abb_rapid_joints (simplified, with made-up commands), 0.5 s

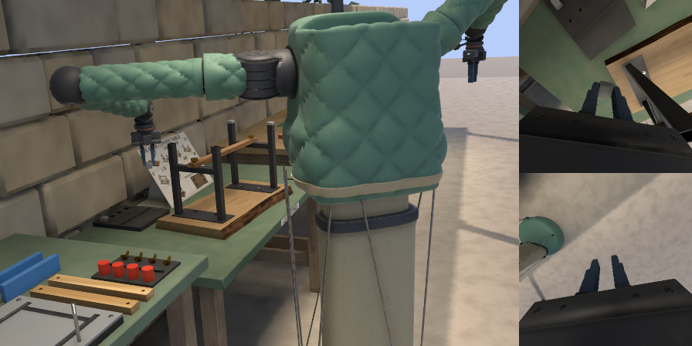R joints 3 132 -35 106 -50 55 136, 506 -769 1223, 0 0 -100, 55 -84 0, 22. L joints 98 80 -115 109 85 -73 34, 641 568 999, 0 0 -100, 7 -100 0, 24. Torso joints 802. Base. Camera -1429 601 1491, 94 -22 -27, -24 -97 -6
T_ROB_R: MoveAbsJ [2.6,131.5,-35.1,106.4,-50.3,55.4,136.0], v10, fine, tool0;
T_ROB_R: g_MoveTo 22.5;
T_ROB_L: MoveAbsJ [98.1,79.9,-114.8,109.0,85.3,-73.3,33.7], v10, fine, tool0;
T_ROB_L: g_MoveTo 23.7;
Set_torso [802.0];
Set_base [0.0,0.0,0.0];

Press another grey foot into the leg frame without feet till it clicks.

T_ROB_R: MoveAbsJ [2.6,131.7,-34.9,106.3,-50.1,55.6,135.9], v10, fine, tool0;
T_ROB_L: MoveAbsJ [104.8,81.5,-114.9,122.4,86.3,-79.9,24.4], v300, fine, tool0;
T_ROB_L: g_MoveTo 0.0;
Set_torso [799.0];
